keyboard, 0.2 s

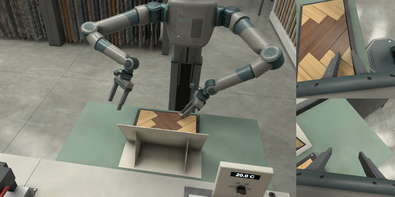R -191 973 1217, -39 88 -28, -58 0 81, 90. L 219 1069 1234, -52 85 9, 16 0 99, 37. Base. Camera 1953, 0 61 79, 100 0 0

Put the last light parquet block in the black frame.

L> d1 f1 z10
